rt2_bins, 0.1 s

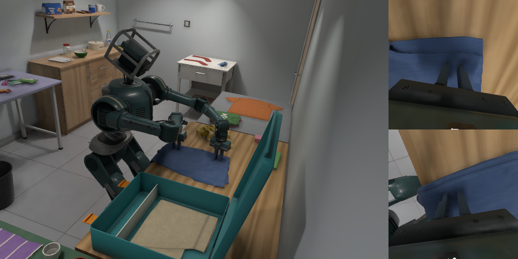R 277 99 797, 1 14 -99, 100 -1 1, 20. L 534 106 797, 1 0 -100, 98 -21 1, 20. Base. Camera 809 -1247 1646, -27 85 -45, 93 35 9

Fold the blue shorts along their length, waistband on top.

0 128 128 128 128 128 128 212 128 128 128 128 128 128 213 128 128 128
